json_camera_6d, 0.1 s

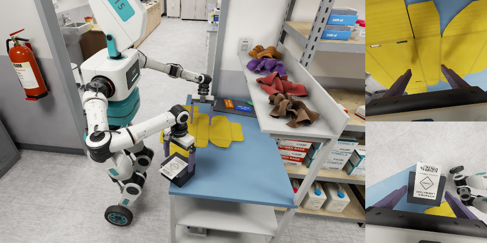R -19 182 975, -3 81 58, -77 -39 51, 128. L 109 6 1300, -8 99 10, 99 9 -8, 100. Base. Camera 1621, 2 -81 -58
{"right": {"position": [-0.019, 0.182, 0.975], "rotation": [-0.639, 0.434, -0.636, -0.769, -0.388, 0.508], "gripper": 0.128}, "left": {"position": [0.109, 0.006, 1.300], "rotation": [0.087, -0.098, 0.991, 0.993, 0.086, -0.078], "gripper": 0.100}, "base": [0.000, 0.000, 0.000]}

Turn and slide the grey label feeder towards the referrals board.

{"right": {"position": [-0.020, 0.199, 0.988], "rotation": [-0.638, 0.435, -0.635, -0.769, -0.387, 0.509], "gripper": 0.128}, "left": {"position": [0.109, 0.006, 1.300], "rotation": [0.087, -0.098, 0.991, 0.993, 0.086, -0.078], "gripper": 0.100}, "base": [0.000, 0.000, 0.000]}
